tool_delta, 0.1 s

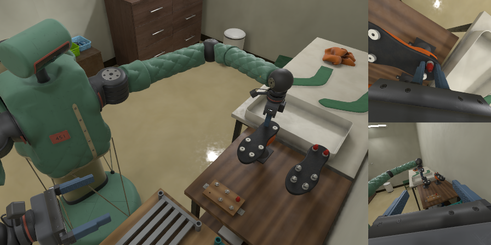R -192 522 294, 85 7 52, 52 -9 -85, 110. L 359 758 790, 0 100 0, 45 0 89, 24. Camera 928, 0 70 72, 100 -1 0

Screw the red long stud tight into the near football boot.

R500500500500500500500 L500500499500500455506
